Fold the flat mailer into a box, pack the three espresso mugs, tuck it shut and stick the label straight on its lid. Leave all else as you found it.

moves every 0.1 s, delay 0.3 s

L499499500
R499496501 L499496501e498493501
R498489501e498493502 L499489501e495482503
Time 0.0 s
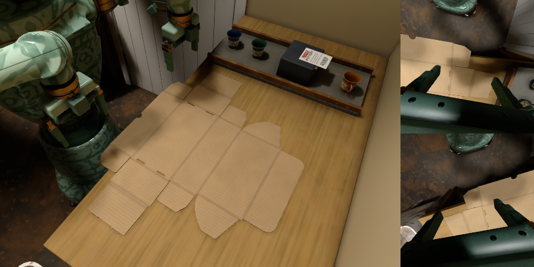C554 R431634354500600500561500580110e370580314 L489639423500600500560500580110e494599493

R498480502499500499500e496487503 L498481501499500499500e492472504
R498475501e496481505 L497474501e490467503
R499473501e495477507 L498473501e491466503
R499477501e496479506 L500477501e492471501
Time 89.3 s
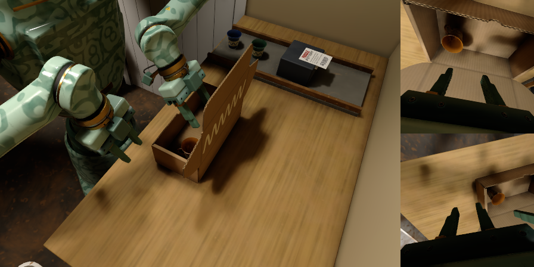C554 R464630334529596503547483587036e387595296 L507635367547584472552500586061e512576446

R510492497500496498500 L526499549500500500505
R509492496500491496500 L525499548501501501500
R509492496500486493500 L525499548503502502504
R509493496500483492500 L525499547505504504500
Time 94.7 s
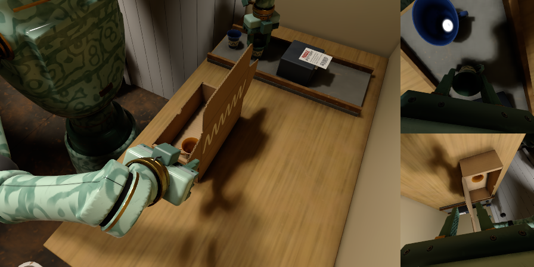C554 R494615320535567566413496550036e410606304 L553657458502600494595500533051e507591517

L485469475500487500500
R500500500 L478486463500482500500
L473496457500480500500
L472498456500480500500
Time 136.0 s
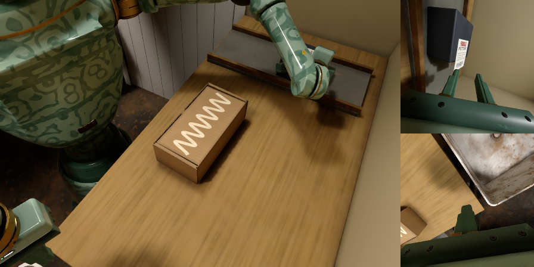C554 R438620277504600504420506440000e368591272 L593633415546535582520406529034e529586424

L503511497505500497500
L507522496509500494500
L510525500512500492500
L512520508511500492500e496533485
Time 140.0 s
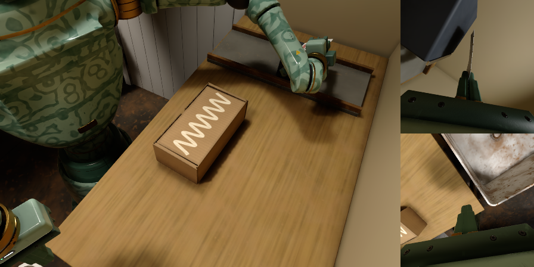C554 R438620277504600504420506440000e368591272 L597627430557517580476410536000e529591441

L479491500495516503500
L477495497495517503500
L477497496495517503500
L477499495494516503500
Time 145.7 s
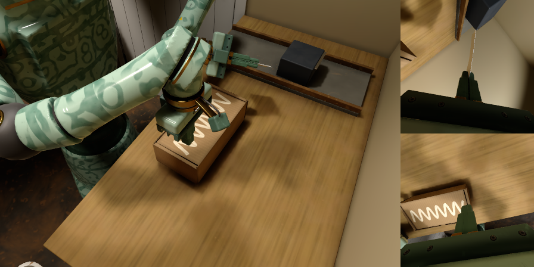C554 R497620335501600503444503417000e429589320 L537623395597518485523419554000e509586464

R518503521 L457501466497516494500e492505473
R516504522499500500500 L457502466498516495500e490504472
R515503523 L457503466498515495500e488505471
R515503524499500500500 L460508466498510496500e485513467
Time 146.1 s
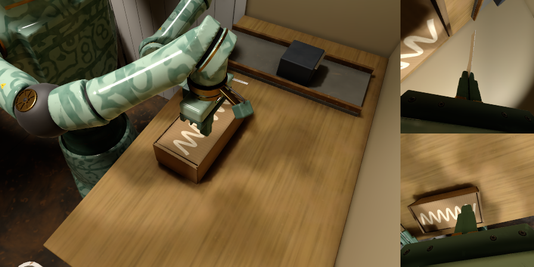C554 R506621342500600501444501417000e437589330 L519624381592509463528419551000e507589453

R513504522 L465514469499505498500e482520466
R508503514 L479511480e488516479
L492504493
hold
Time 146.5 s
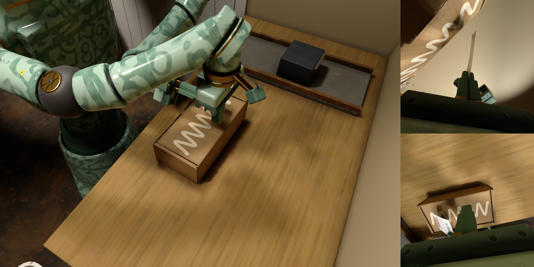C554 R512623352499600500444500417000e443588340 L502628367586503450531418548000e500595440

hold
hold
hold
R505506516
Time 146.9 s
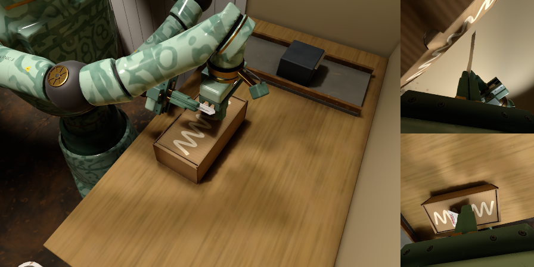C554 R513623353500600500444500417000e444588341 L501629365586503449532418548000e499596438

R509512531 L499501500
R510516540 L500509500501500500500
R507517538 L499517499502500499500
R495521531 L497521496503500498500
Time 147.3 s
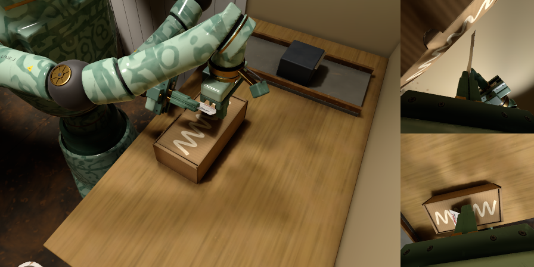C554 R515626359500600501444500417000e446589345 L501629365586504449532418548000e499596438

R483524524 L495520494504500497500e492509490
R478530517 L494517493508500495500e490504487
R481533512 L495514494511500493500
R488526506500500500500 L497508497508500495500
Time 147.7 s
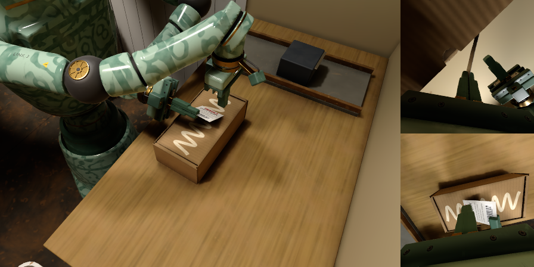C554 R513634372500600500444500417000e447595348 L500637363586503449529415545000e497601435

R495515502
R499508500
R500506501 L499499501500500500514
R500504501 L500497502
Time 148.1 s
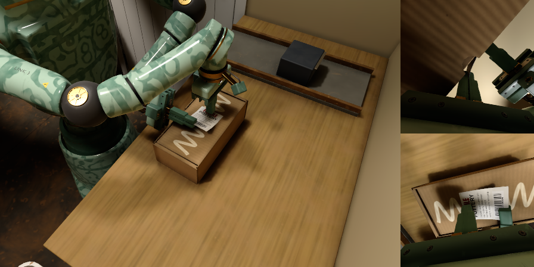C554 R508645375500600500444500417000e444603344 L499641361586503450524409535000e494601432

L501495502
hold
hold
L500499500
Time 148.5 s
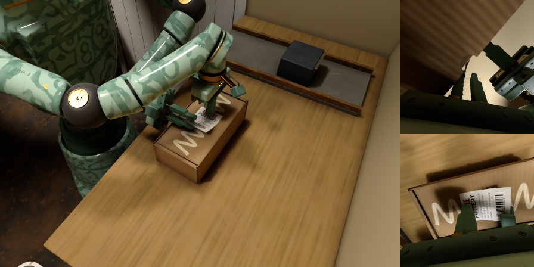C554 R508646375501600500444500417000e444604344 L499640362586503450523409535014e495601433

hold
L500499499
L497500495
L492499490
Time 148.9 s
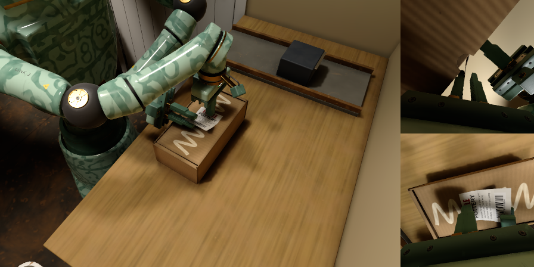C554 R508646375501600500444500417000e444604344 L499639362586503450524409535014e495601433

L485498487e489503487
L480496486
L471494486
R499502500 L467493488
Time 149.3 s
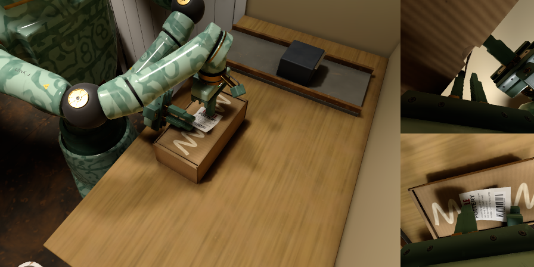C554 R508646375500600500444500417000e444604344 L496639358586503450523409535014e492602430

R498496499 L477495493
R496491495500500500526
R490491486500500500500 L498499500
R485497478
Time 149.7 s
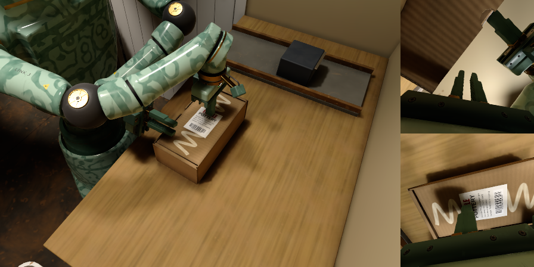C554 R508646375500600500444500417000e444604344 L484637353587503450524409535014e486607425

R487506482
R494511492 L500500500
R499508499
R499502500
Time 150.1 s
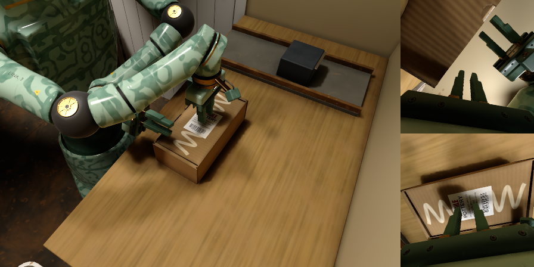C554 R503645368501600500444500417026e440604336 L484637353586503450523409535014e486608425

R498496498
R496491495
R494497492
R493507491
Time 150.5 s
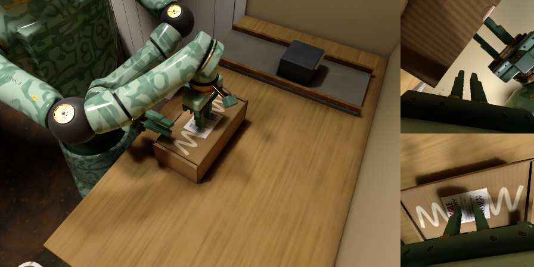C554 R503646367500600500444500417026e439605335 L484637353586503450524409535014e486608425

R495509494
R498501498
R499486499
R500468500500500501533 L499498500500500500521
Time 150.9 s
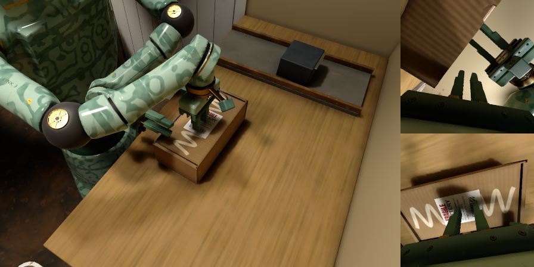C554 R501646364501600500444501417026e437606332 L484637353586503450523409535014e486608425

R502457504 L498491501e501495500
R505456509500500500540 L497485503500500500537e503494501
R507458512500500500540 L496481504e504496502
R508462513 L496482503
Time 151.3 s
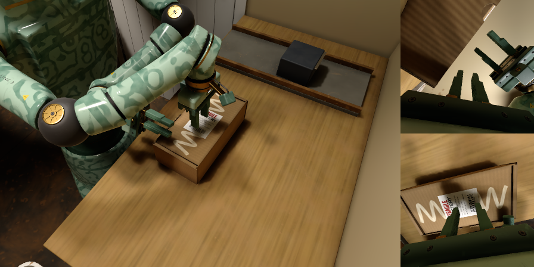C554 R501635365500600500444500417059e439598332 L484636353586503450524409535035e486607425

R506476509 L498488502
L499495501
hold
hold
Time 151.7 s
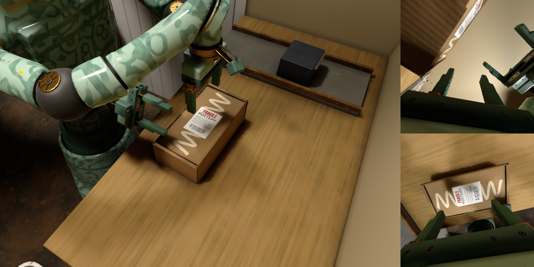C554 R504621369500600500444500417099e442586337 L483629355586503450524409535056e488606425

hold
hold
R499499500
L499500500
hold
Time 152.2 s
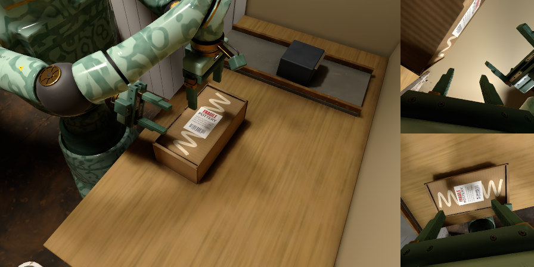C554 R504621369500600500444500417099e442586338 L482629355586503450524409535056e488606425

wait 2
R499497501 L499497501e500512506
R499490501e497487502 L499489501e497530517
R499480501499500499500e495475505 L500481502e491536524
R499473501e494469507 L501474503e484532525
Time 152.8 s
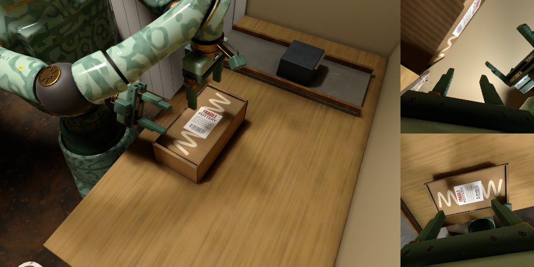C554 R504620369500600500444500417099e442586338 L482629354586503450523409535056e488608426

R498471501e495470508 L500471502e478527523
R499474500e496473509 L501475501500500499500e475520519
R500478500e497477509 L501479501e472516517
R501483500e497481509 L501483500e467516517
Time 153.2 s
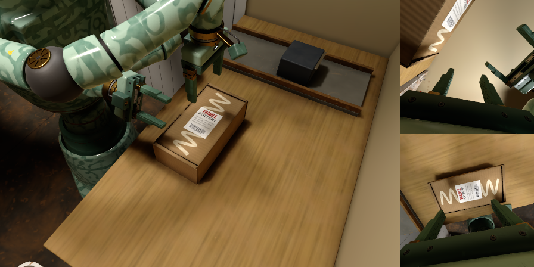C554 R504612369501600499444500417099e440574340 L482620355586503450524410535056e482621436

R500490500501500501500e498488507 L501490500500500500500e464519516
R500497500 L501498501e471518511
R500501499500500500500 Le486512505
hold
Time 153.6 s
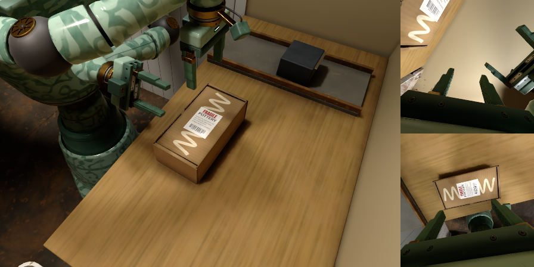C554 R504603369500600500444500417099e439566344 L482611354586503450524409535056e469628443

R500498500
hold
hold
hold
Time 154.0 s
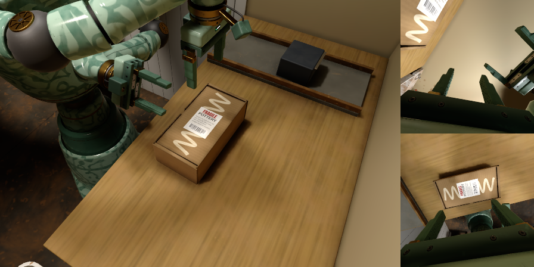C554 R504603369500600500445500417099e439566344 L483612355586503450524409535056e465631444

hold
hold
hold
hold
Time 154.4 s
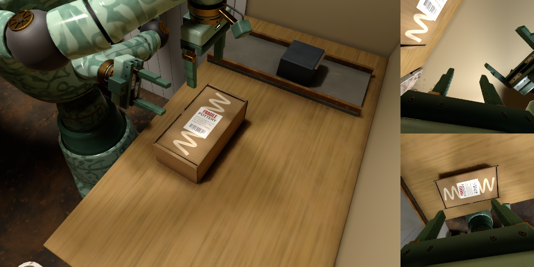C554 R504603369500600500445500417099e439566344 L482612355586503449524409535056e465631444

hold
hold
hold
hold
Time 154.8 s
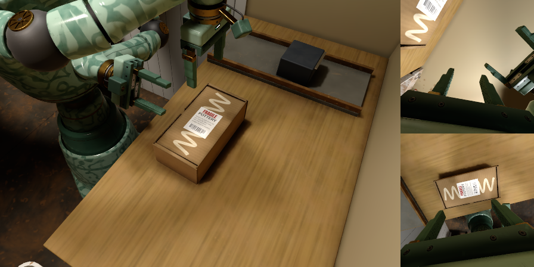C554 R504603369500600500444500417099e439566344 L482612355586503449524409535056e465631444

hold
hold
hold
hold
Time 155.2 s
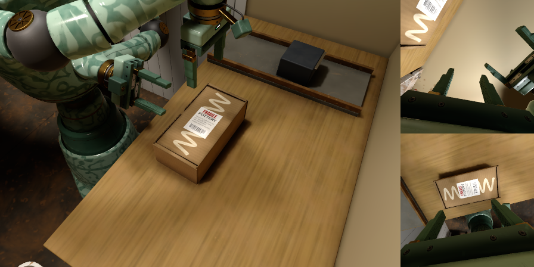C554 R504603369500600500444500417099e439566344 L482612355586503449524409535056e465631444

done
